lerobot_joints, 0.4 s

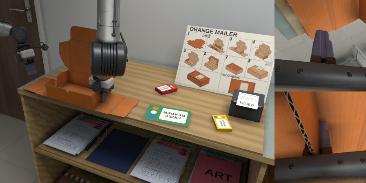R joints -28 13 -32 103 -5 -69 35, 139 -121 825, 5 3 -100, 1 -100 -3, 3. L joints -30 46 -33 117 33 -59 11, 109 236 891, -9 -29 -95, -46 -84 30, 0. Torso joints 606. Base. Camera -733 -674 1404, 81 36 -47, 41 -91 2
{"right_j1.pos": -28.3, "right_j2.pos": 13.3, "right_j3.pos": -32.4, "right_j4.pos": 102.8, "right_j5.pos": -5.2, "right_j6.pos": -69.1, "right_j7.pos": 35.4, "right_grip.pos": 3, "left_j1.pos": -30.4, "left_j2.pos": 45.5, "left_j3.pos": -33.4, "left_j4.pos": 117.3, "left_j5.pos": 32.6, "left_j6.pos": -58.8, "left_j7.pos": 10.6, "left_grip.pos": 0, "t1.pos": 606.0, "forward.pos": 0.0, "left.pos": 0.0, "turn_left.pos": 0.0}

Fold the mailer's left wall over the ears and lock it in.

{"right_j1.pos": -28.6, "right_j2.pos": 15.5, "right_j3.pos": -31.4, "right_j4.pos": 103.8, "right_j5.pos": 1.5, "right_j6.pos": -65.4, "right_j7.pos": 33.4, "right_grip.pos": 0, "left_j1.pos": -37.7, "left_j2.pos": 47.5, "left_j3.pos": -23.1, "left_j4.pos": 110.7, "left_j5.pos": 48.5, "left_j6.pos": -44.9, "left_j7.pos": 18.3, "left_grip.pos": 0, "t1.pos": 606.1, "forward.pos": 0.1, "left.pos": -0.1, "turn_left.pos": 0.0}
